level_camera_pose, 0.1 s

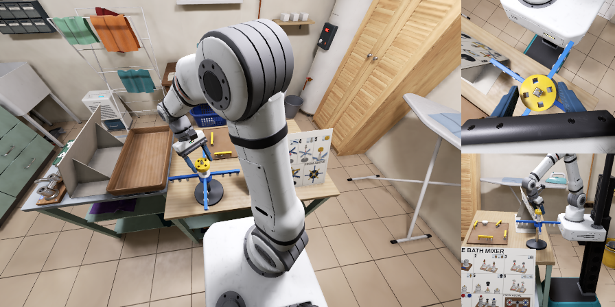R -112 495 348, 36 87 -34, -70 1 -71, 67. Base. Head -9 51. Camera 756, 0 78 63, 100 0 0
R472624337536587466430501429067 B500500500 E500500

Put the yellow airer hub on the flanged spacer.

E501500
